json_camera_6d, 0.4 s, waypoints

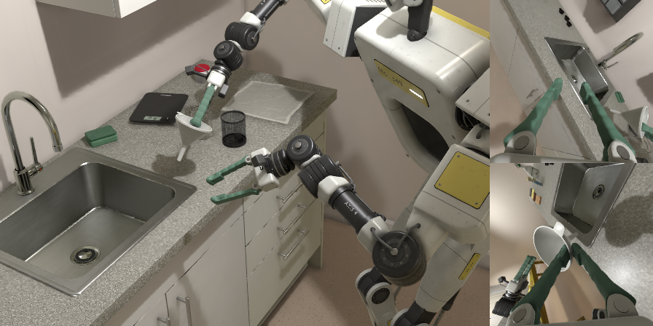R -147 -121 2034, -38 86 -33, -16 29 94, 2. L -74 68 1723, -89 37 27, -22 -87 45, 39. Camera 1171, -4 -84 -55
{"right": {"position": [-0.147, -0.121, 2.034], "rotation": [-0.909, -0.415, -0.025, -0.158, 0.290, 0.944], "gripper": 0.002}, "left": {"position": [-0.074, 0.068, 1.723], "rotation": [-0.398, -0.336, -0.853, -0.222, -0.868, 0.445], "gripper": 0.039}}

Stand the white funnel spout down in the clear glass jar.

{"right": {"position": [-0.131, -0.228, 2.132], "rotation": [-0.925, -0.331, 0.188, 0.090, 0.290, 0.953], "gripper": 0.000}, "left": {"position": [-0.074, 0.068, 1.723], "rotation": [-0.398, -0.337, -0.853, -0.222, -0.867, 0.446], "gripper": 0.039}}
